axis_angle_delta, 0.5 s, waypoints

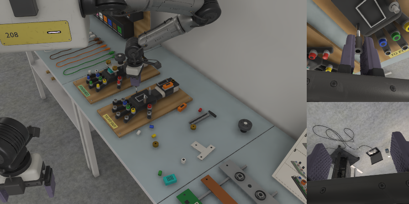R 518 13 336, 0 0 -100, 0 100 0, 94. L -137 304 122, 0 0 -100, 94 -34 0, 13. Base. Camera 936 260 958, -74 8 -67, 12 99 -1

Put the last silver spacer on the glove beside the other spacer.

left position: 0.0 0.0 -0.6; rotation: 0.04 0.03 -1.00 0.9; gripper: 0.0
base: 0.0 0.0 0.0
